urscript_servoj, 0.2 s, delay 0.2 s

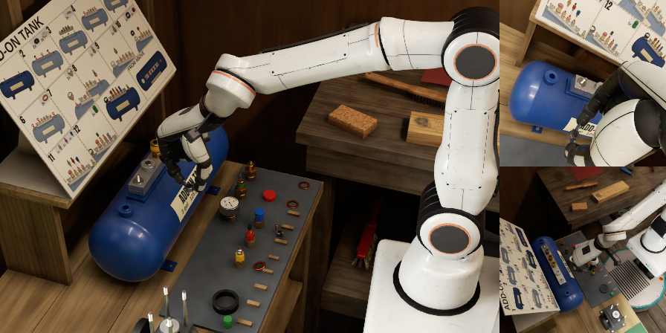R joints 1 -3 117 -30 45 21, 582 -37 272, -10 2 -99, 92 -38 -10, 17, tips 22 40 177, 22 92 178, 9 64 89, -15 61 79, -32 59 72. Torso joints 490. Base. Camera 187 1088 1263, 18 -76 -63, -97 -24 1
servoj([0.0244, -0.0497, 2.0346, -0.5317, 0.7780, 0.3686])
rq_move(224)
set_thumb([0.022, 0.040, 0.177])
set_index([0.022, 0.092, 0.178])
set_middle([0.009, 0.064, 0.089])
set_ring([-0.015, 0.061, 0.079])
set_little([-0.032, 0.059, 0.072])
set_torso([0.490])
set_base([0.000, 0.000, 0.0000])

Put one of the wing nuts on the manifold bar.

servoj([0.1368, 0.0846, 1.8563, -0.1275, 0.7485, -0.3203])
rq_move(252)
set_thumb([0.022, 0.053, 0.173])
set_index([0.024, 0.080, 0.175])
set_ring([-0.014, 0.060, 0.080])
set_little([-0.031, 0.059, 0.072])
